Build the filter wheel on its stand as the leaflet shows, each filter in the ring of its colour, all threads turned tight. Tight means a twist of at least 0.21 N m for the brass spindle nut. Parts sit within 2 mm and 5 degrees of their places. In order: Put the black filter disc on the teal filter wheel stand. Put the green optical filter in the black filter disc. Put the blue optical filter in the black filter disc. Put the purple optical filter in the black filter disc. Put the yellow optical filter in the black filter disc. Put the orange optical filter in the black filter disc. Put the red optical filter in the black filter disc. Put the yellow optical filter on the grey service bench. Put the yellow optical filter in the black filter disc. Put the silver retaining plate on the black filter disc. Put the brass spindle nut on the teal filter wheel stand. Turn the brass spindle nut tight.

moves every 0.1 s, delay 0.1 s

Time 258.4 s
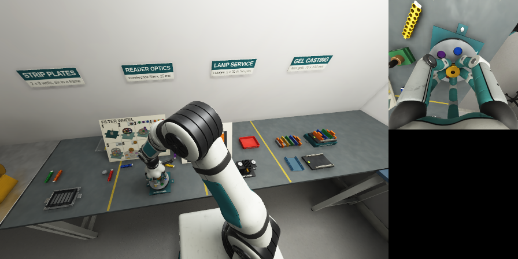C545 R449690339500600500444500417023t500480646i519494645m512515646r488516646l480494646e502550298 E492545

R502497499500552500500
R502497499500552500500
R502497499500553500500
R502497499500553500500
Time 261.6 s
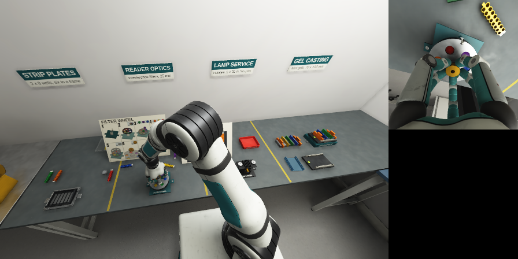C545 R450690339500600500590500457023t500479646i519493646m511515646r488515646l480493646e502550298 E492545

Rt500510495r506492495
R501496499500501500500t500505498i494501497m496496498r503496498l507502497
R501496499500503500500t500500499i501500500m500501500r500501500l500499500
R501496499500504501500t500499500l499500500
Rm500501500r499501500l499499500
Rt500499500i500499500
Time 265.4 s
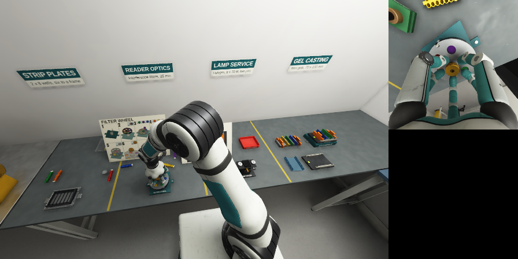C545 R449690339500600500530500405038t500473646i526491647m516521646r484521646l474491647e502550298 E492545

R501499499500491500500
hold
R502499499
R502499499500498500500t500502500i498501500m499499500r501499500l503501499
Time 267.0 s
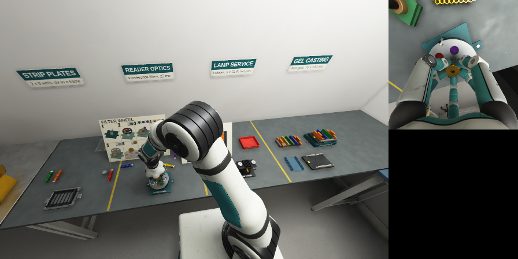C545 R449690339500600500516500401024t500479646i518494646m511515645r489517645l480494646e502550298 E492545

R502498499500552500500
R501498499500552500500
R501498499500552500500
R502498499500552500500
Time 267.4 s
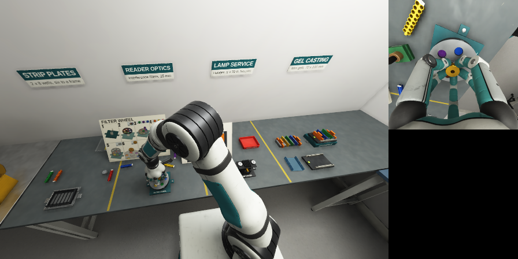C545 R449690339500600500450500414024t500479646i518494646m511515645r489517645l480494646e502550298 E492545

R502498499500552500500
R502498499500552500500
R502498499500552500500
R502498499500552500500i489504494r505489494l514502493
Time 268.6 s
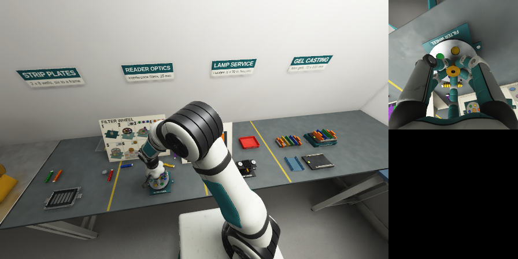C545 R449690339500600500473500596024t500480646i519495646m511516645r489517645l481495646e502550298 E492545

R503498499500552500500
R503497498500552500500
R503497498500553500500t500508496r503489494l513501493
R502498498500553500500
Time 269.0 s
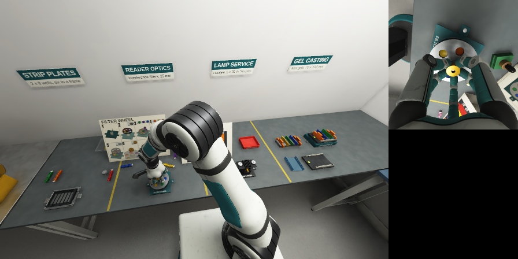C545 R449690339500600500549500587024t500480646i519494646m512516645r489517645l481495646e502550298 E492545

R502498498500552500500
R502497498500552500500i487505493r503489495
R502497498500552500500
R502497498500552500500
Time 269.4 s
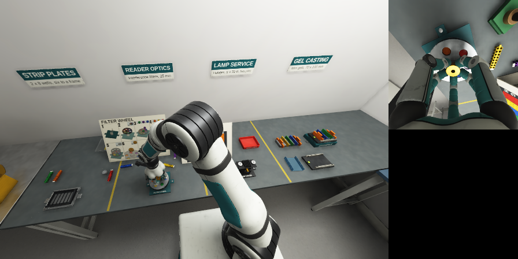C545 R449690339500600500596500527024t500479646i519494646m511516645r489516645l481494646e502550297 E492545

R502497498500552500500
R502497499500547500500
R502497499500528500500
R502497498500510500500
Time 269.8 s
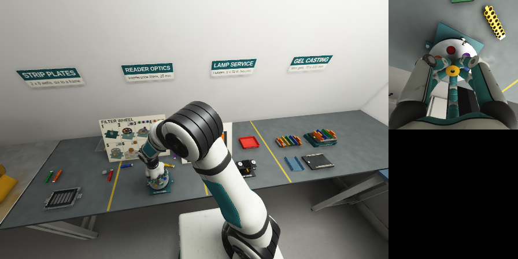C545 R449690339500600500591500458024t500479646i519494646m511515645r489516645l481493646e502550298 E492545

Ri488506493m494493495r503491495
hold
Rt500506497i491504495m496495497r502494497l509502495
R501497499500501500500t500502499i497501499m499499499r501498499l503501499
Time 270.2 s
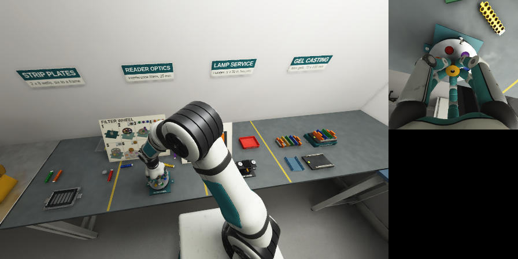C545 R450690339500600500589500455024t500479646i519494646m511515645r488516645l481493646e502550297 E492545

R501497499500503500500t500499500i501500500m501500500r500501500l499500500
Ri501500500m501500500
Rt500499500m500501500r499500500
Ri501500500m500501500r499501500l499499500
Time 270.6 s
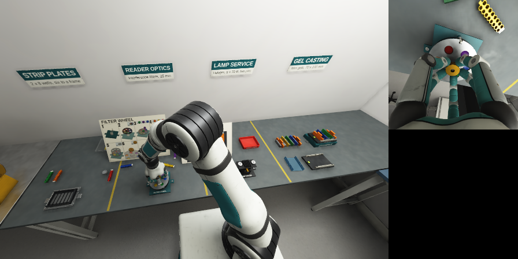C545 R449690339500600500588500452027t500477647i521493647m512516645r488517645l479493647e502550298 E492545

R501499499500495500500t500497500i503499500m502503500r498502500l497499500
R501499499500476500500i503499500r498503500
R501499499500457500500r498502500l497499500
R501499499500450500500i503499500m502503501r498502501
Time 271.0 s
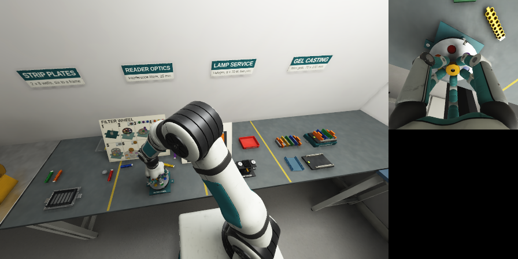C545 R449690339500600500597500475033t500474647i523492647m513519645r486519645l477492646e502550298 E492545

R501499499500449500500r498502501l498500500
R501499499500448500500t500499500m502502501
R501499499500448500500l499500500
R502499500500448500500m501501500
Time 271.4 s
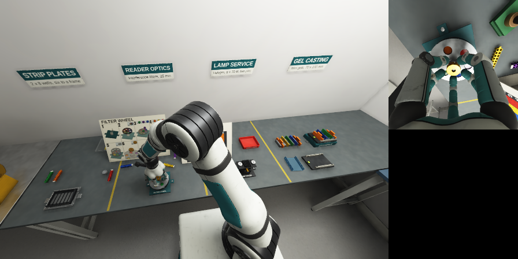C545 R449690339500600500587500550037t500473647i525491647m515521646r485521646l475492646e502550298 E492545

R502499500500448500500
R501499499500448500500
R501499499500448500500
R501498499500448500500
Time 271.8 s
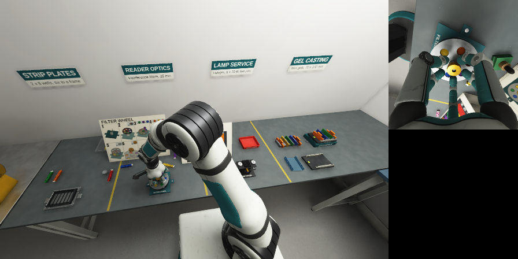C545 R449690339500600500527500596038t500473647i526491647m516522646r484521646l474492647e502550298 E492545

R501498499500448500500
R501499499500448500500
R501499500500448500500
R501499500500448500500
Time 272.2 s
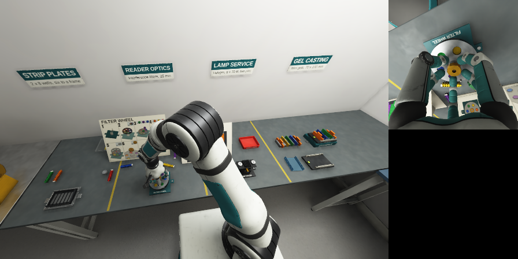C545 R449690339500600500451500587038t500473647i526491647m516522646r484521646l474492647e502550298 E492545

R501499499500448500500
R501499499500448500500
R501499499500448500500
R501499499500448500500
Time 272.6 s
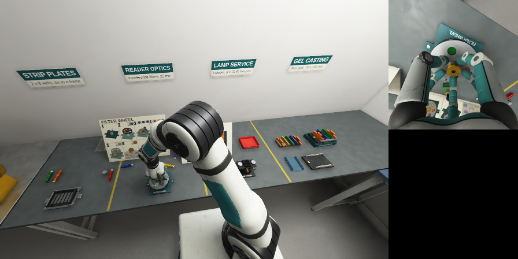C545 R449690339500600500404500527038t500473647i526491647m516522646r484521646l474492647e502550298 E492545

R501499499500448500500
R501499499500449500500
R501499499500449500500
R501499499501448500500
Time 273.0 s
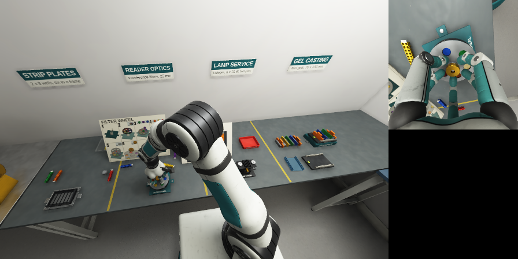C545 R449690339500600500412500452038t500473647i526491647m516522646r484521646l474492647e502550298 E492545

R501499499501453500500
R501499499500472500500
R501499500500490500500
hold
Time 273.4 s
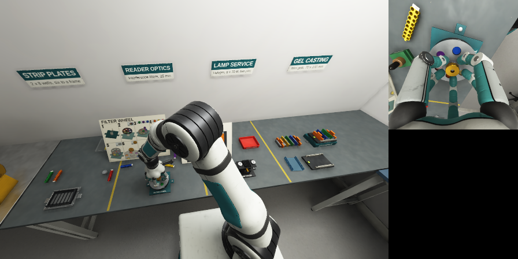C545 R449690339500600500450500413038t500473647i526491647m516522646r484521646l474492647e502550298 E492545

hold
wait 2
R502500499
hold
R501500499
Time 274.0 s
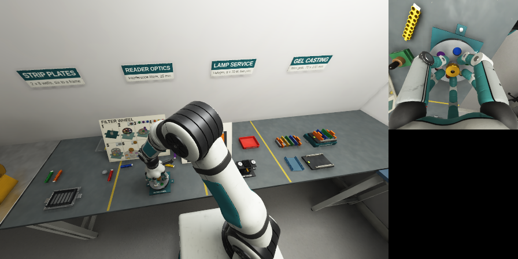C545 R449690339500600500450500413038t500473647i526491647m516522646r484521646l474492647e502550298 E492545

hold
hold
R501499499500499500500t500501500i499501500
R501499499500492500500t500504500i496502500m498498500r502497500l503501500
R500500500500487500500t500505500i495502500m497497500r503496500l505501500
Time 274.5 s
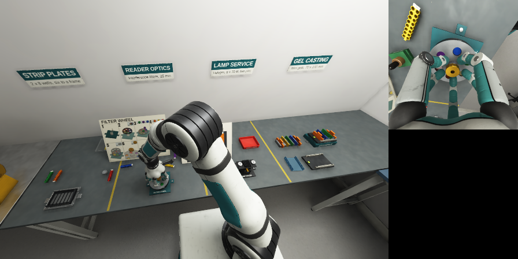C545 R449690339500600500451500413038t500473647i525491647m516522646r484521646l474492647e502550298 E492545

R500500500500490500500t500505500i495502500m497497500
R501499499t500505500i495502500m497496500r503496500l505502500
Rt500504500m498496500l504502500
Rt500503498i496501497m499497498r502497498l503501498
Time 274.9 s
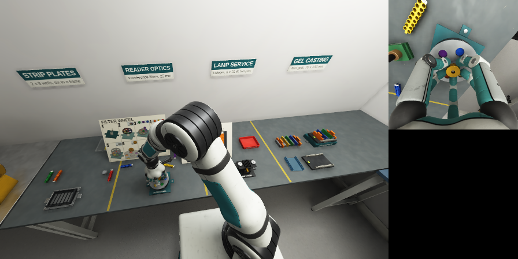C545 R449691339500600500462500407028t500478647i520494647m513518646r487518647l479493647e501550298 E492545

Rt500509495i488503493m494492494r507491494l511503494
R501499499500504500500t500514492i482506489m490486490r511485489l518506489
R501498499500522500500t500515492i481506489m489485490r512484489l519506489
R501498499500542500500r511484489
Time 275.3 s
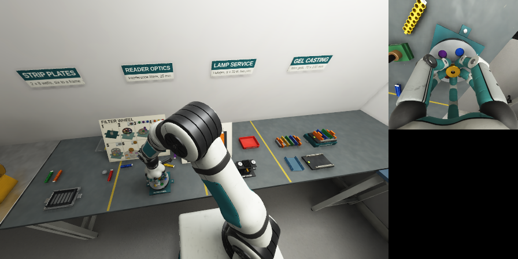C545 R449691339500600500456500410024t500480646i518494646m511516645r489517646l481494646e501550298 E492545

R501498499500551501500i482507489r510483489
R501498499500552501500
R501498499500553500500m490487491
R501498499500553500500
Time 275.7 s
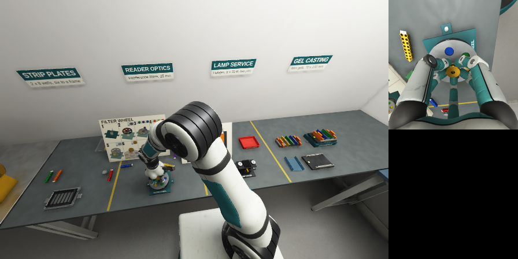C545 R449691339500600500407500464024t500480646i517494646m511516645r489517646l481494646e501550298 E492545

R501498499500553500500
R501498499500553500500i483508489r509482489l519504489
R502498499500553500500
R502497499500553500500
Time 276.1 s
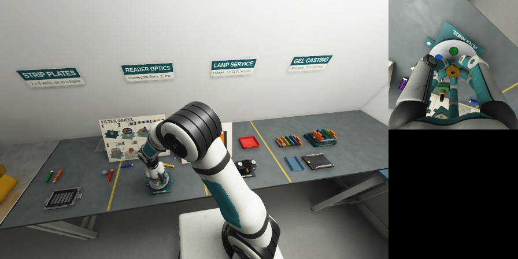C545 R449691339500600500405500532024t500480646i517494646m511516645r489517646l481494646e501550298 E492545

R502497499500553500500
R502498499500553500500
R502498499500547500500
R502497499500534500500
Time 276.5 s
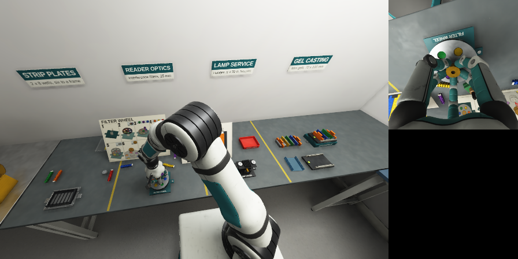C545 R449691339500600500464500593024t500480646i518494646m511516645r489517646l481494646e501550298 E492545

R502497499500524500500
R502497499500521500500
R502497499501520500500r508481488l519503489
R502497499501520500500
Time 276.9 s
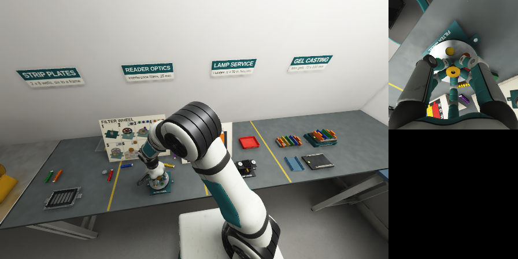C545 R449691339500600500497500600024t500480646i517494646m512516645r490517646l481495646e501550298 E492545

R502497499500520500500
R502497499500520500500t500514492i483510489m488488491r507480488l519502489
R502497499500520500500
R502497499500520501500
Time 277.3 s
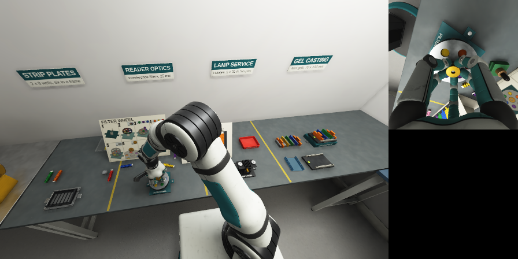C545 R449691339500600500527500596023t500480646i517493646m512515645r490517646l481495646e501550298 E492545

R502497499500520500500
R502497499500520500500i483511489m487489491r505479488l519500489
R502497499500520500500
R502497499500521500500i484513489r504478488l520499489
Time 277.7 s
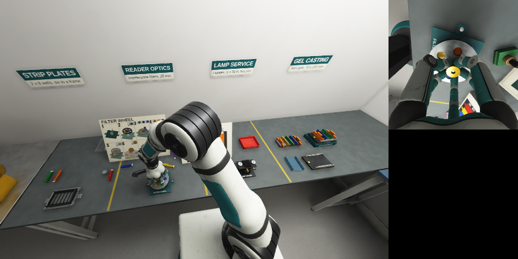C545 R449691339500600500553500585023t500481646i517492646m513515645r491518645l481496645e501550298 E492545

R502497499500517500500
R502497499500509500500i484514489m485491491r503478488l520498489
hold
Ri485516489r503477488l520497489
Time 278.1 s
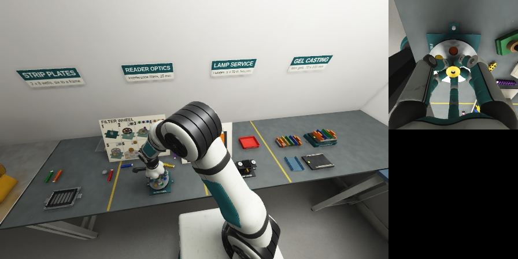C545 R449691339500600500571500571023t500481646i517492646m513514645r491518645l481496645e502550298 E492545

hold
Rt500508496i490507495m492495496r502487494l511500495
Rt500501500i499501500m499499500r500499500l501500500
Rt500499500i501500500m501500500r499500500l499500500
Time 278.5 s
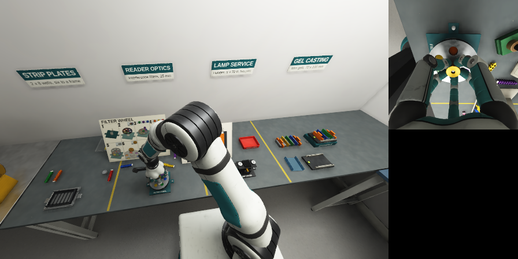C545 R449691339500600500571500571024t500480646i518491646m513515645r491518646l481496646e502550298 E492545

Rm500501500r499500500
Rt500500499m500501499r499500499l500499499
R501499499t500499499i500501499m500501499l499499499
Rt500496499i504500499m502504499r497503499l496498500
Rt500491500i510499499m504508500r492507500l492496501
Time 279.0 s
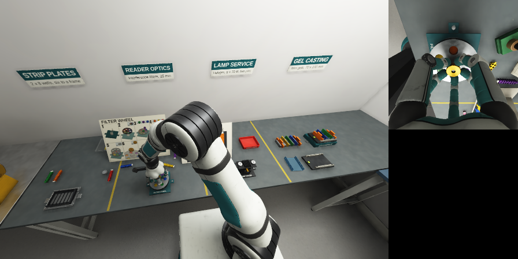C545 R449691339500600500571500570028t500478646i520490647m515516645r490520645l479495645e501550298 E492545

Rt500491501i512499500m504509501r492507501l491496501
Ri508500501
Rm501503501r498502501
Rl498499500
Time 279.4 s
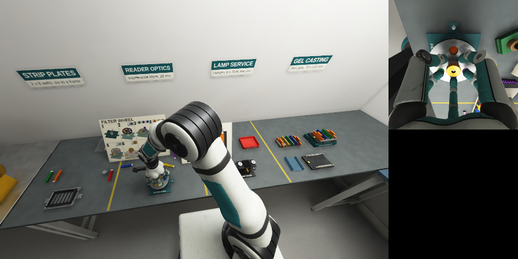C545 R449691339500600500571500570047t500469646i530490646m519525646r482526646l471491646e501550298 E492545

R501497499m500501501r499500500
R501493499
R502487498
R502479497
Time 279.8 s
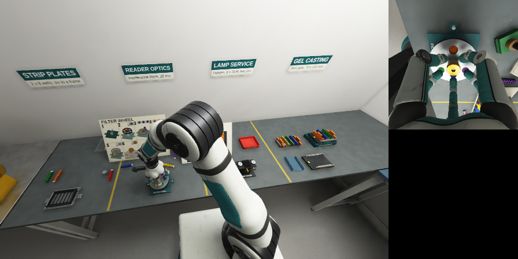C545 R449689339500600500571500570048t500468647i531490647m519526647r481526646l469491646e502550298 E492545

R502469493
R502461488
R503456482
R504454476
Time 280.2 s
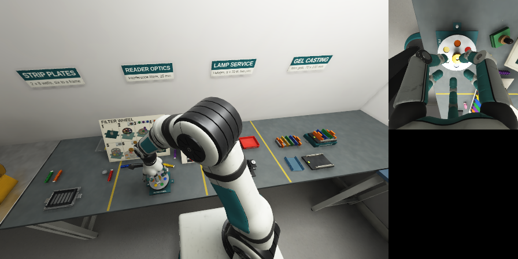C545 R450675335500600500571500570048t500468647i531490647m519526647r481526646l469491646e508544292 E492545

R505459474
R505468476
R503479483
R502490492
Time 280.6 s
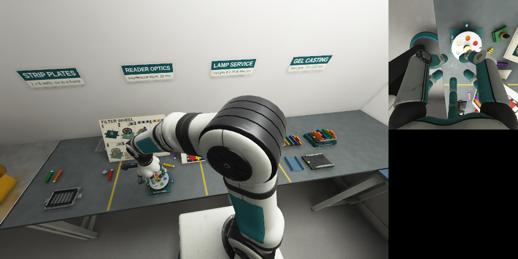C545 R451659325500600500571500570048t500468647i531490647m519526647r481526646l469491646e519537281 E492545

hold
hold
hold
hold
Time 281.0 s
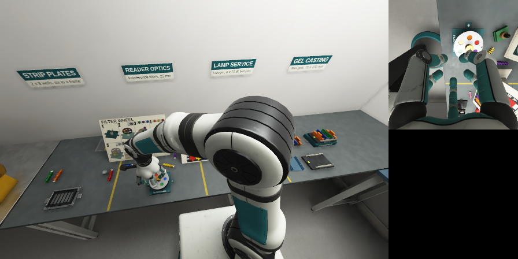C545 R451658324500600500571500570048t500468647i531490647m519526647r481526646l469491646e521536279 E492545

hold
hold
hold
hold
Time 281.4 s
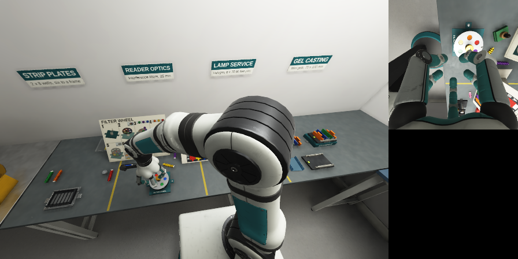C545 R451658324500600500571500570048t500468647i531490647m519526647r481526646l469491646e521536279 E492545

hold
hold
hold
hold
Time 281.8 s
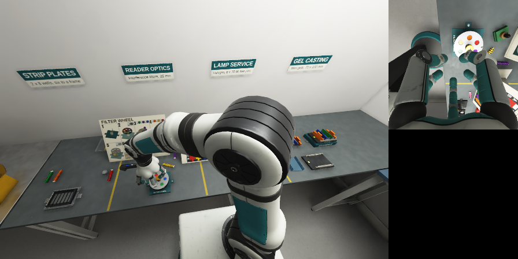C545 R451658324500600500571500570048t500468647i531490647m519526647r481526646l469491646e521536279 E492545

done
